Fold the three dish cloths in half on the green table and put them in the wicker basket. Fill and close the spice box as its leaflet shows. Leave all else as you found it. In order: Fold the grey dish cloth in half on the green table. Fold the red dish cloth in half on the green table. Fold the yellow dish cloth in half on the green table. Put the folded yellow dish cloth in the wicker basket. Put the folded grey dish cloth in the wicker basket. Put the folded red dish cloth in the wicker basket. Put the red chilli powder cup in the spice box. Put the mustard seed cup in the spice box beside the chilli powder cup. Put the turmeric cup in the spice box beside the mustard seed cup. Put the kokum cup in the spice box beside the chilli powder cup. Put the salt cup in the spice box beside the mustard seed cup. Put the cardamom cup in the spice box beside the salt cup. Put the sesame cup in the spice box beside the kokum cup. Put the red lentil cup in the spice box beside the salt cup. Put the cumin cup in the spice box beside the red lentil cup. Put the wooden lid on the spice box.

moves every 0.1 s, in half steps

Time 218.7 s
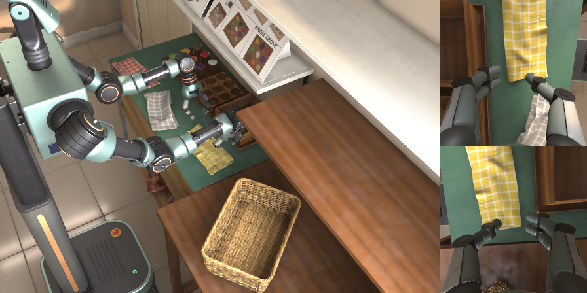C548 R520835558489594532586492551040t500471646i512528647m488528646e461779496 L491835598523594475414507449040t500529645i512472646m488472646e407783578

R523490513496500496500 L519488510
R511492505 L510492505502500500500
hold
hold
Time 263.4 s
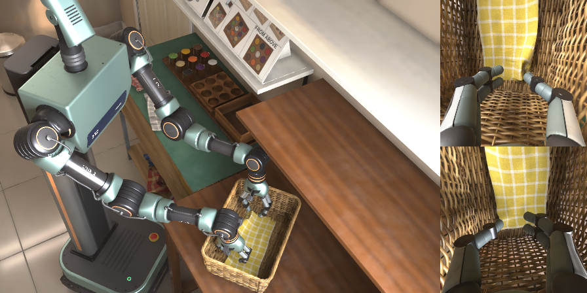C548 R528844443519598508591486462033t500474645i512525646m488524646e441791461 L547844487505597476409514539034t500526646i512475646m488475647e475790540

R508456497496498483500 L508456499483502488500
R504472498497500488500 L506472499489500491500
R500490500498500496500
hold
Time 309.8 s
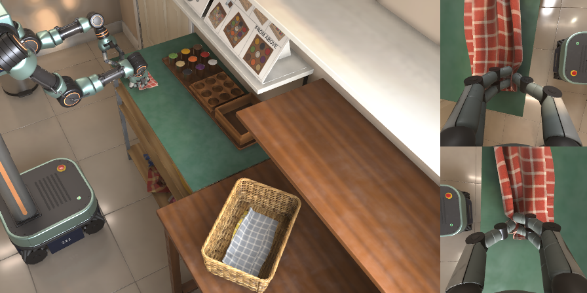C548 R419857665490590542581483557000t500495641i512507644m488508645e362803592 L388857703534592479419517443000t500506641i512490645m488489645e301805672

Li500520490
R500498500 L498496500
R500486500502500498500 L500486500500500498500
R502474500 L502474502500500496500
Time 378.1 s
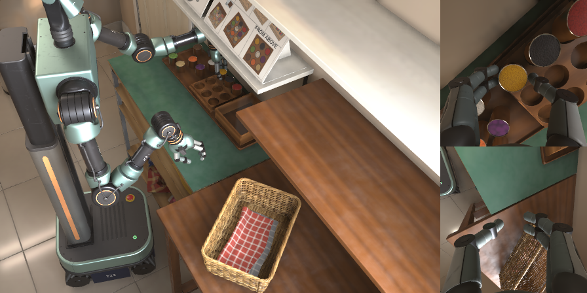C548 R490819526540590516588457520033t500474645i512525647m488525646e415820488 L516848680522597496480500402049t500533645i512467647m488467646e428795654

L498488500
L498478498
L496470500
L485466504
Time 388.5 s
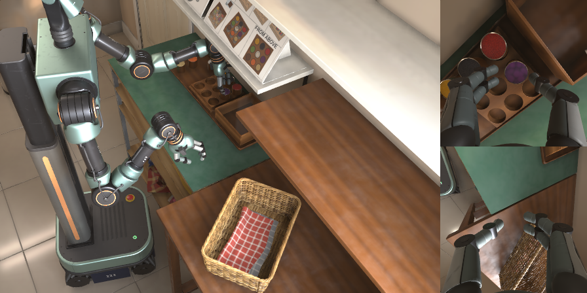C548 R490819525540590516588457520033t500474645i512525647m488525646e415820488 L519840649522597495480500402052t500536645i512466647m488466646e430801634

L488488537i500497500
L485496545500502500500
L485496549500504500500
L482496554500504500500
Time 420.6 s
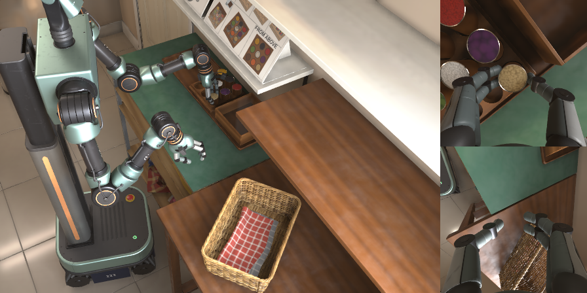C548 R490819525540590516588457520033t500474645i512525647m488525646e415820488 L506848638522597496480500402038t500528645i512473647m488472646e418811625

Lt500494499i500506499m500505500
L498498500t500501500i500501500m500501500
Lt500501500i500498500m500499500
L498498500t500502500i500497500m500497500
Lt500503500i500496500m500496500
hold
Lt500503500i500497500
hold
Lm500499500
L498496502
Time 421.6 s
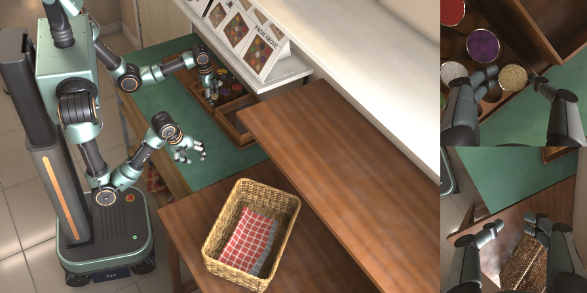C548 R490819525540590516588457520033t500474645i512525647m488525646e415820488 L506848638522597495480500402049t500534645i512467647m488468646e418811625

L498494502
L498488500
L500480498
L500472500
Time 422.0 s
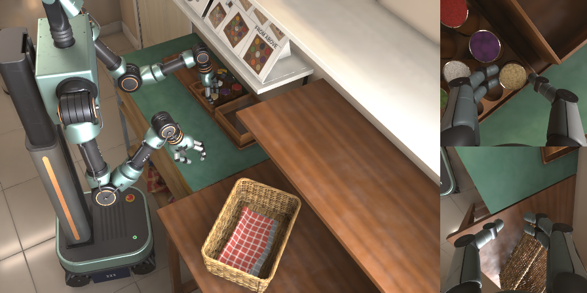C548 R490819525540590516588457520033t500474645i512525647m488525646e415820488 L506846638522597495480500402049t500534645i512467647m488468646e418811624

L495468508
L492468517t500504500i500497500m500496500
L489478527
L486488535i500497500
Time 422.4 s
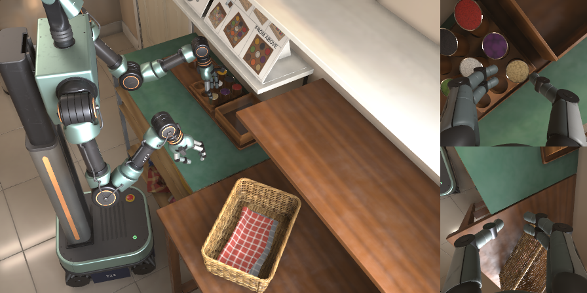C548 R490819525540590516588457520033t500474645i512525647m488525646e415820488 L505840641522597496480500402054t500536645i512465647m488465646e419810627

L482494538500502500500
L481496542
L481498548500502500500
L478498550500504500500
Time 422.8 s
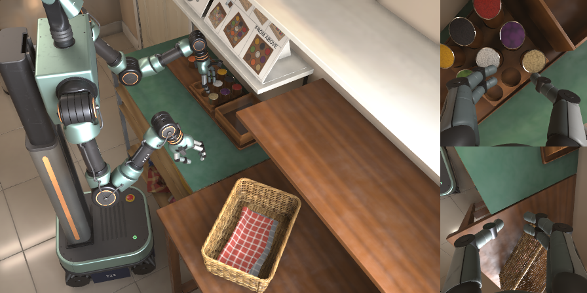C548 R490819525540590516588457520033t500474645i512525647m488525646e415820488 L502840650522597495479500402056t500537645i512464647m488464646e416811636

L478496552
L478496554500502500500
L476498558500502500500
L475500560500502500500
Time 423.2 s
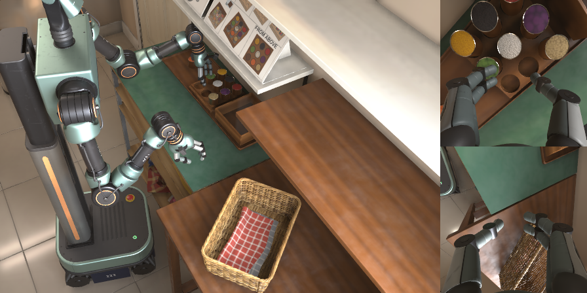C548 R490819525540590516588457520033t500474645i512525647m488525646e415820488 L497839662522597495477500403056t500537645i512464647m488464646e412811647

L475498560500502500500
L476498558500504500500
L476498558
L475500560500502500500
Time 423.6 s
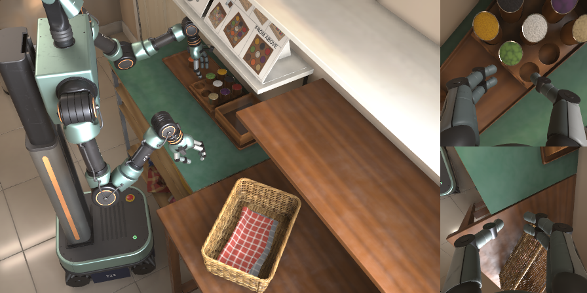C548 R490819526540590516588457520033t500474645i512525647m488525646e415820488 L492840675522597494475500403056t500537645i512464647m488464646e407808659

L476500558500502500500
L475500560500504500500
L476502558
L476504554500502500500
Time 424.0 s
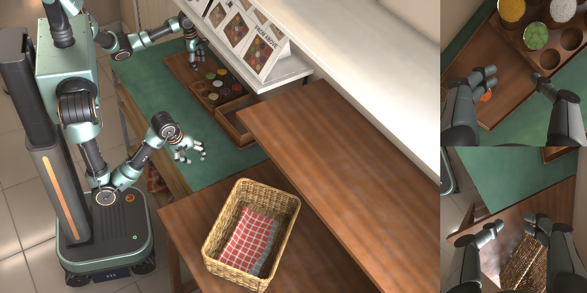C548 R490819526540590516588457520033t500474645i512525647m488525646e415820488 L487840688521597494472500404056t500537645i512464647m488464646e402804668

L476504552500502500500
L478504550
L481506546500502498500
L483506540
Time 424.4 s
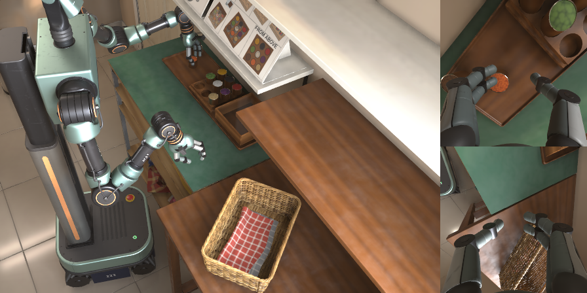C548 R490819526540590516588457520033t500474645i512525647m488525646e415820488 L483842699522597493471500404056t500537645i512464647m488464646e397800675

L484510536502502500500
L484514532
L489522523
L493528513500500500500
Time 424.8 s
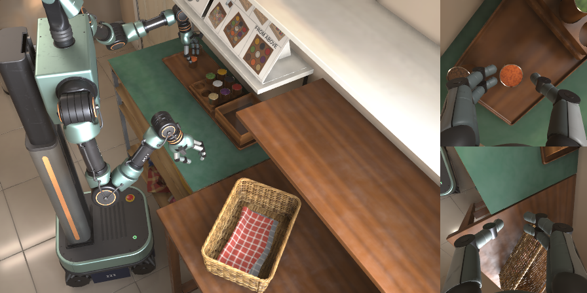C548 R490819526540590516588457520033t500474645i512525647m488525646e415820488 L480845706521597493470500405056t500537645i512464647m488464646e396799678

L498528504
L498526500
L498516498
hold
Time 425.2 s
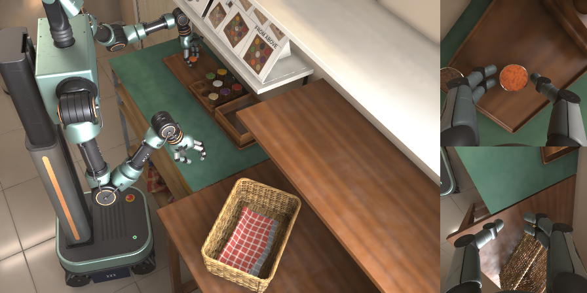C548 R490819526540590516588457520033t500474645i512525647m488525646e415820488 L480851707521597493470500405056t500537645i512464647m488464646e396800676

hold
Lt500496500i500504500m500504500
Lt500489500i500511500m500511500
Lt500496500i500503500m500503500
Lt500498500i500502500m500502500
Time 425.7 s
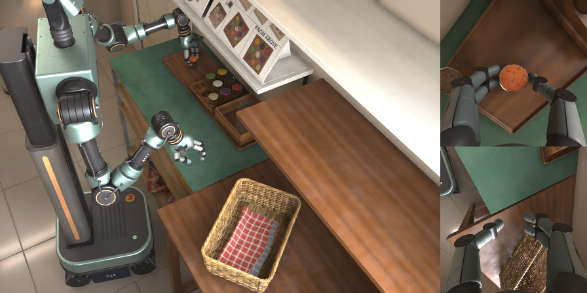C548 R490819526540590516588457520033t500474645i512525647m488525646e415820488 L480851707521597493470500405043t500531646i512470647m488470647e396800676

Lt500499500i500501500m500501500
Lt500493499i500506499m500505499
Lt500497500i500504500m500503500
Li500502500m500501500
Lt500494499i500505499m500505500
Lt500488497i500509498m500508498
Lt500487496i500510497m500510498
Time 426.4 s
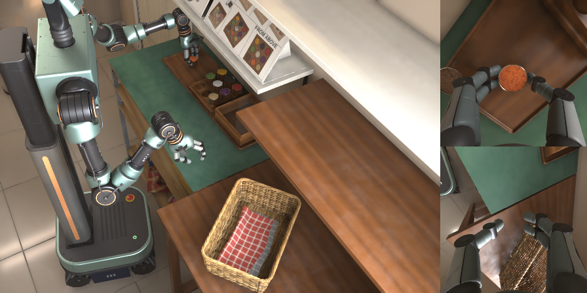C548 R490819526540590516588457520033t500474645i512525647m488525646e415820488 L480851707521597493470500405039t500528645i512472647m488472646e396800676

Lt500486496i500511497m500511497
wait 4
L498496498
hold
hold
L498486498
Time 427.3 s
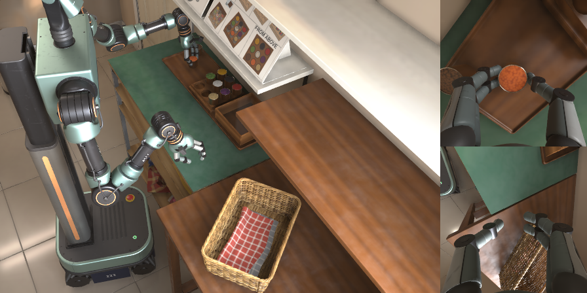C548 R490819526540590516588457520033t500474645i512525647m488525646e415820488 L480851707521597493470500405038t500528645i512473646m488472646e396800676

L498474496
L498466496
L499464494
L502464484
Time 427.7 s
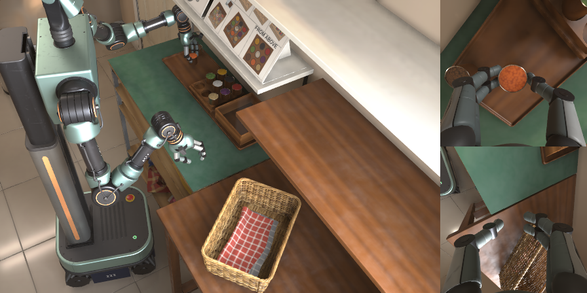C548 R490819526540590516588457520033t500474645i512525647m488525646e415820488 L480845706521597493470500405038t500528645i512473646m488472646e395799678

L505470474
L506478462500498500500
L507486454
L506492448500498500500
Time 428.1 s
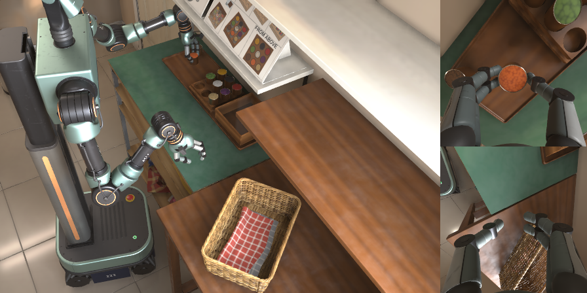C548 R490819526540590516588457520033t500474645i512525647m488525646e415820488 L481841700522597494471500404038t500528645i512473646m488472646e396800676

L506496446
L504496444500498500500
L504496442
L504498444498498500500
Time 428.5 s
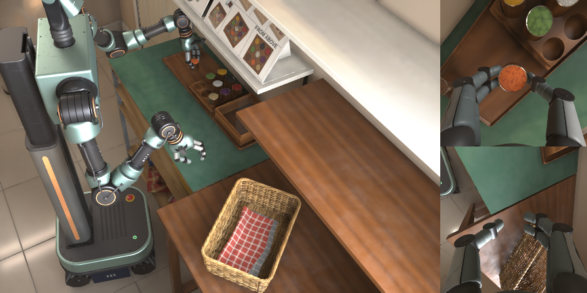C548 R490819526540590516588457520033t500474645i512525647m488525646e415820488 L483840689522597494472500404038t500528645i512473646m488472646e396805670

L506498444498496500500
L510498443
L512498445500498500500
L516496447500498500500
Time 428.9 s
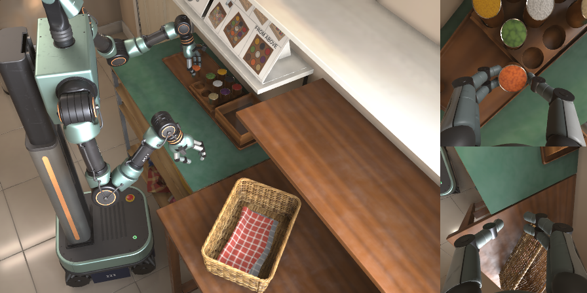C548 R490819526540590516588457520033t500474645i512525647m488525646e415820488 L485841675522597494474500403038t500528645i512473646m488472646e399810662

L518496450500496500500
L521496452500496500500
L523498452500496500500
L523498456500496500500
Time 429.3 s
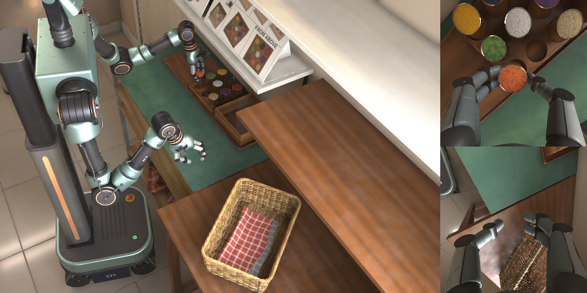C548 R490819526540590516588457520033t500474645i512525647m488525646e415820488 L490840665522597495477500403038t500528645i512473646m488472646e405812651

L523498456500496500500
L521498460
L519500460500498500500
L516502466
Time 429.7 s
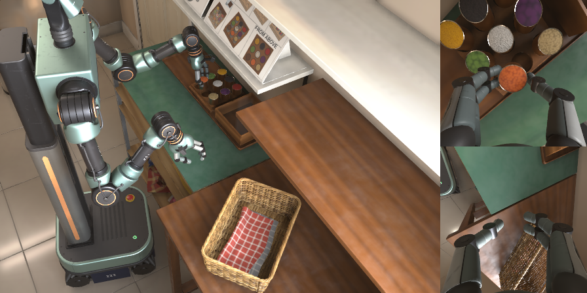C548 R490819526540590516588457520033t500474645i512525647m488525646e415820488 L495841656522597495479500402038t500528645i512473646m488472646e410813642

L515504471500498498500
L510510479
L508514485
L503510492
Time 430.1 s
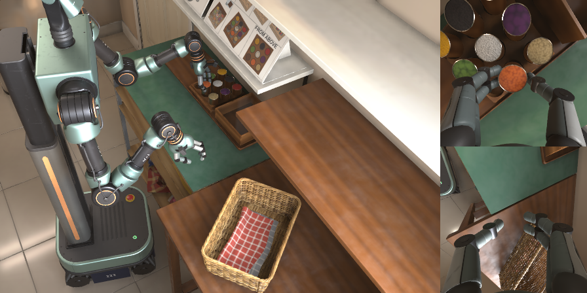C548 R490819525540590516588457520033t500474645i512525647m488525646e415820488 L498843651522597495480500402038t500528645i512473646m488472646e412813636

L500502498
hold
L498498500
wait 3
L496498502
hold
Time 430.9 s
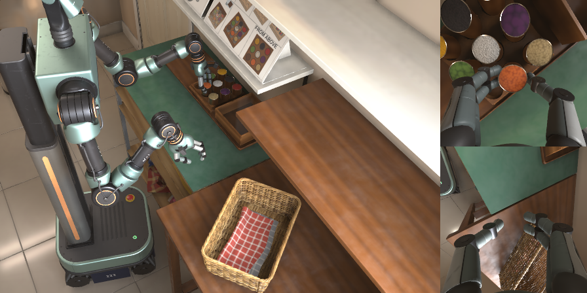C548 R490819525540590516588457520033t500474645i512525647m488525646e415820488 L498844650522597495480500402038t500528645i512473646m488472646e412814636

hold
hold
L498500502
L496502502
L496504502
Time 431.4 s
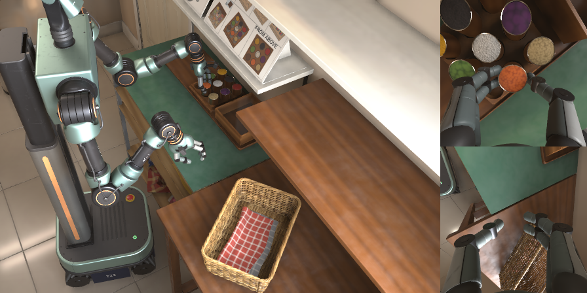C548 R490819525540590516588457520033t500474645i512525647m488525646e415820488 L498844651522597495480500402038t500528645i512473646m488472646e411814636

L498506502
L498508500
L498510500
L498510498
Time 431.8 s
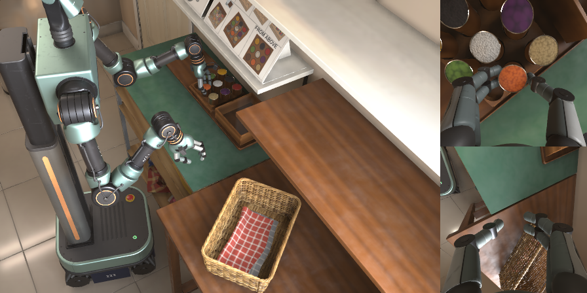C548 R490819525540590516588457520033t500474645i512525647m488525646e415820488 L498847651522597495480500402038t500528645i512473646m488472646e411814636

L498508500
L498508500
L498506500
hold
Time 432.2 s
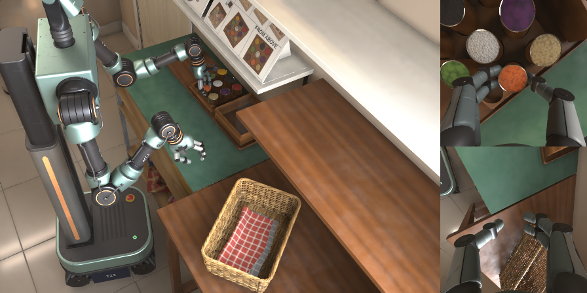C548 R490819525540590516588457520033t500474645i512525647m488525646e415820488 L498848651523597495480500402038t500528645i512473646m488472646e410814636

hold
Lt500493498i500505499m500506499
L498498500t500501500i500501500m500501500
Lt500502500i500498500m500499500
Lt500502500i500497500m500497500
L498498500t500503500i500496500m500496500
Lt500503500m500496500
Lt500503500m500498500
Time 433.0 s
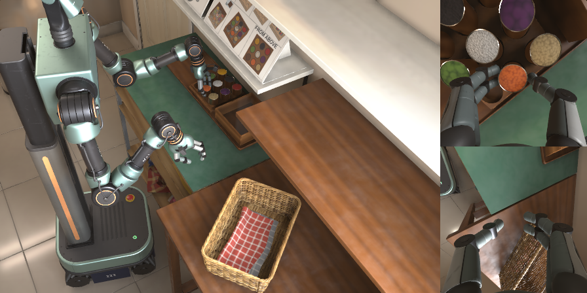C548 R490819525540590516588457520033t500474645i512525647m488525646e415820488 L498848651522597495480500402047t500532645i512468647m488468646e410814636

L498496500
L498492500i500499500
L498488500
L500480498
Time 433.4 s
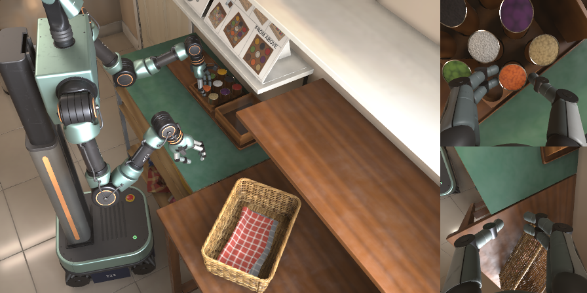C548 R490819525540590516588457520033t500474645i512525647m488525646e415820488 L497847651522597495480500402049t500534645i512468647m488468646e410814636

L500474498m500499500
L499470506
L496470516t500504500i500496500m500496500
L495476526
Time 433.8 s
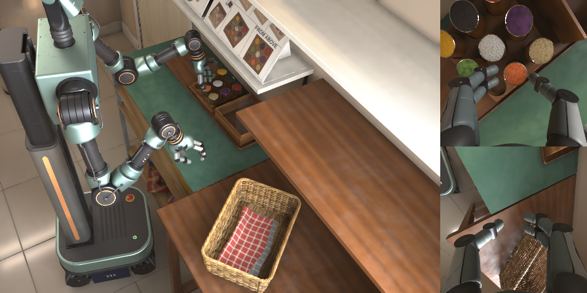C548 R490819525540590516588457520033t500474645i512525647m488525646e415820488 L498841653523597495480500402052t500535645i512466647m488466646e412813638

L493486531
L492492537500502500500
L491496541
L491498545500502500500
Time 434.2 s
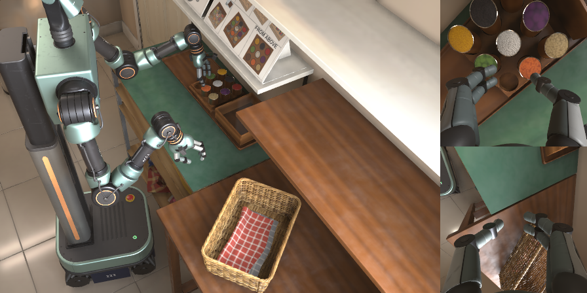C548 R490819526540590516588457520033t500474645i512525647m488525646e415820488 L496840661522597495479500402056t500537645i512464647m488464646e411812645

L491498547
L490496551500502500500
L488496553
L488496555500502500500
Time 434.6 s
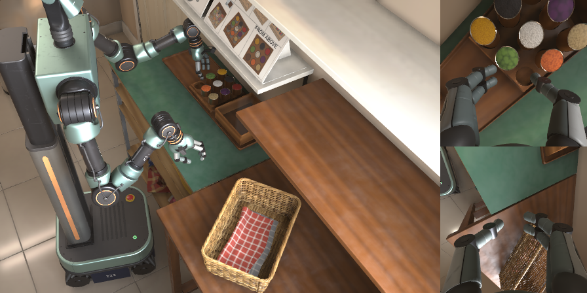C548 R490819526540590516588457520033t500474645i512525647m488525646e415820488 L495840671522597495478500402056t500537645i512464647m488464646e409809655

L489498559
L489498559502504500500
L487498559
L488498557500502500500
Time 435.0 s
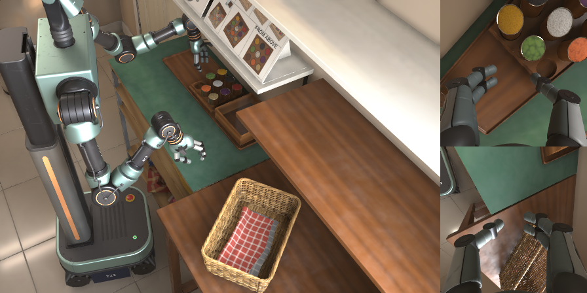C548 R490819526540590516588457520033t500474645i512525647m488525646e415820488 L493840684521598495476500403056t500537645i512464647m488464646e407805664

L489498559500502498500
L490498557500502498500
L487498559500502500500
L487498561500502500500
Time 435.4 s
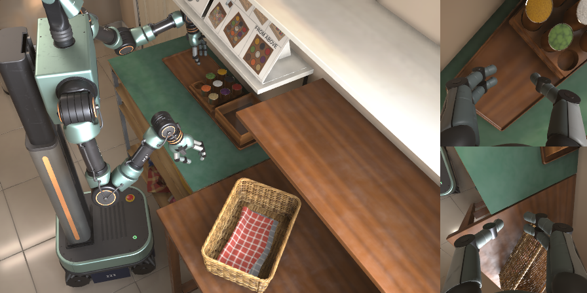C548 R490819526540590516588457520033t500474645i512525647m488525646e415820488 L490840697522597494474500403056t500537645i512464647m488464646e406800671

L489500559500502500500
L487502559502502500500
L490500557502502500500
L488502553500502500500
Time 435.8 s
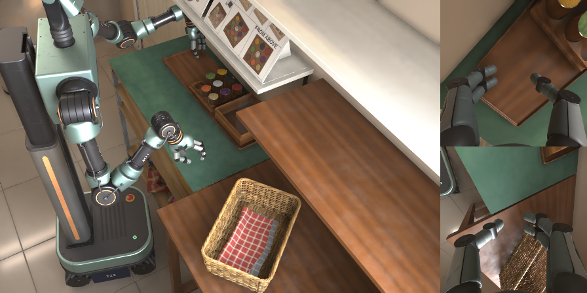C548 R490819526540590516588457520033t500474645i512525647m488525646e415820488 L488840712521597494473500404056t500537645i512464647m488464646e406795676

L490502553500502498500
L489504549
L491502545502502500500
L491504541
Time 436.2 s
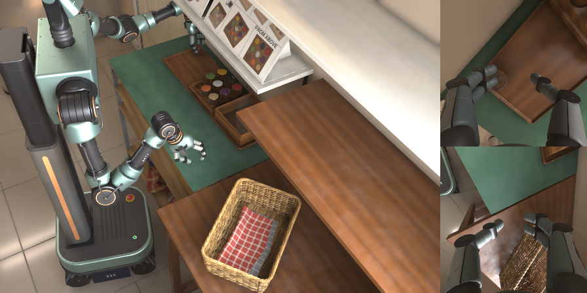C548 R490819526540590516588457520033t500474645i512525647m488525646e415820488 L486842723521597493471500404056t500537645i512464647m488464646e408790680

L492506537500502500500
L492510535500502500500
L493514531
L494520519
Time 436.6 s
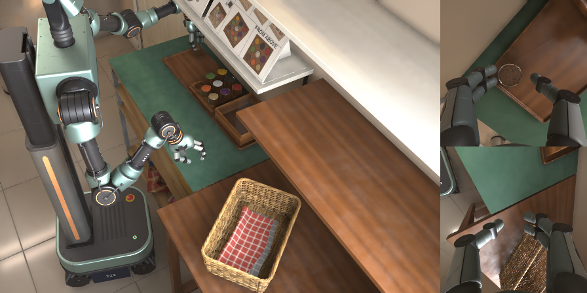C548 R490819526540590516588457520033t500474645i512525647m488525646e415820488 L485845730521597493470499405056t500537645i512464647m488464646e412785682

L497526510
L498528504
L498524500
L498512496
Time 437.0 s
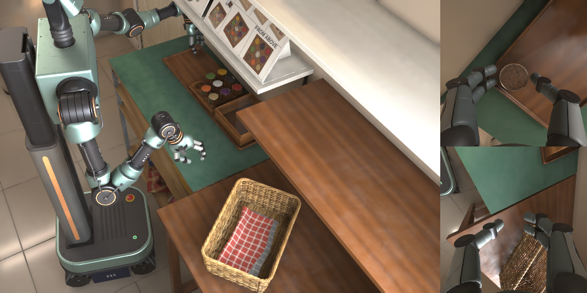C548 R490819526540590516588457520033t500474645i512525647m488525646e415820488 L485851731521597493470499405056t500537645i512464647m488464646e415783681

L498504496
L498498498
hold
hold
Lt500496500i500504500m500504500
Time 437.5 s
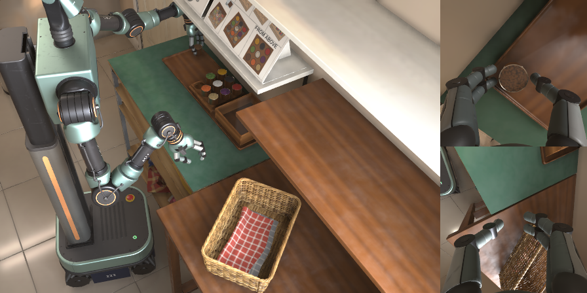C548 R490819526540590516588457520033t500474645i512525647m488525646e415820488 L485851731521597493470500405056t500537645i512464647m488464646e415783681

Lt500489500i500511500m500511500
Lt500496500i500503500m500503500
Lt500498500i500502500m500502500
Lt500499500i500501500m500501500
Lt500493499i500506499m500505499
Lt500497500i500503500m500503500
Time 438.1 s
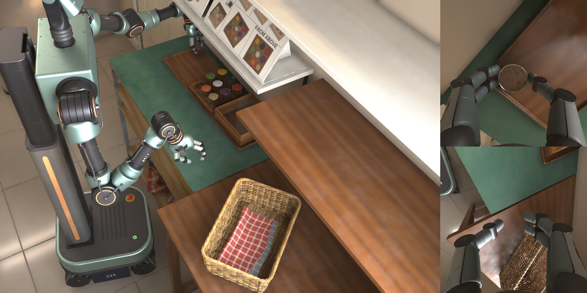C548 R490819526540590516588457520033t500474645i512525647m488525646e415820488 L485851731521597493470500405041t500529645i512471647m488471646e415783681

Lm500501500
Lt500494498i500505499m500504499
Lt500489497i500509498m500508498
Lt500487497i500510498m500510498
Lt500487497i500511498m500510498
Lm500510498
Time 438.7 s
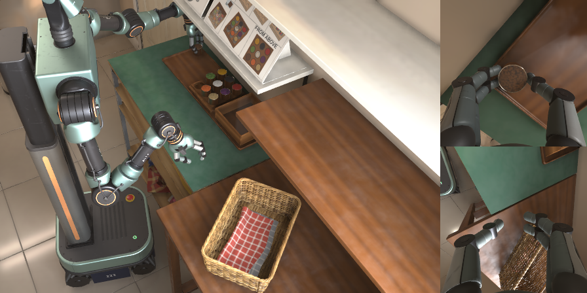C548 R490819526540590516588457520033t500474645i512525647m488525646e415820488 L485851731521597493470500405038t500528645i512472647m488472646e415783681

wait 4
L498496496
hold
hold
hold
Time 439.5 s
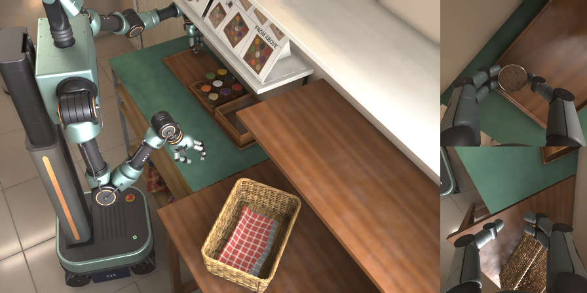C548 R490819526540590516588457520033t500474645i512525647m488525646e415820488 L485851731521597493470500405038t500528645i512472647m488472646e415783681

L498484498
L498472498
L496466498
L497466494
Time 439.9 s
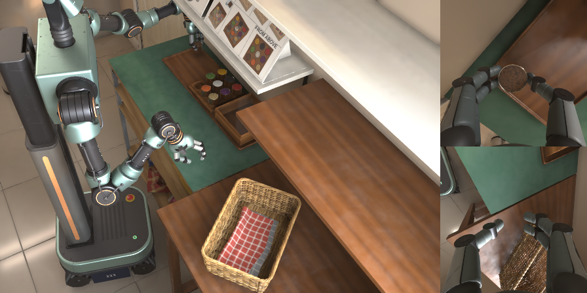C548 R490819526540590516588457520033t500474645i512525647m488525646e415820488 L485846731521597493470500405038t500528645i512472647m488472646e413784681

L498466484
L497468473
L498476466
L497484457500498500500
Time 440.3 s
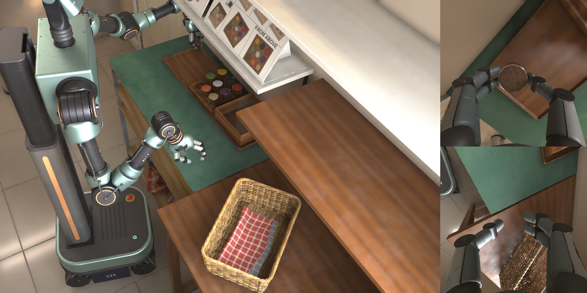C548 R490819526540590516588457520033t500474645i512525647m488525646e415820488 L485841725521597493470500405038t500528645i512472647m488472646e409787682

L495490451
L496496449
L494498447
L494498445500498500500
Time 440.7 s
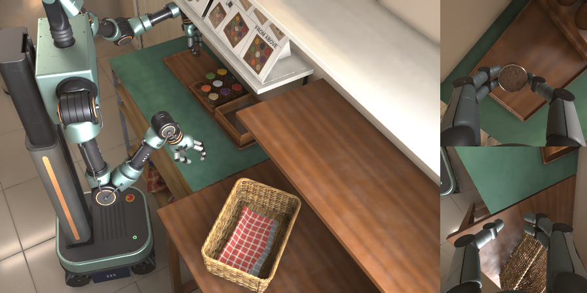C548 R490819526540590516588457520033t500474645i512525647m488525646e415820488 L484840714521597494471500404038t500528645i512472647m488472646e403793680

L492496445
L492496445498498500500
L492496443
L492498443500498500500
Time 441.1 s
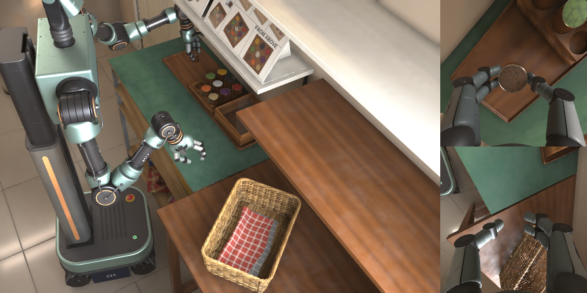C548 R490819526540590516588457520033t500474645i512525647m488525646e415820488 L483840704521597494473500404038t500528645i512472647m488472646e398798677

L494498441
L496498443500498500500
L498498443
L498498443
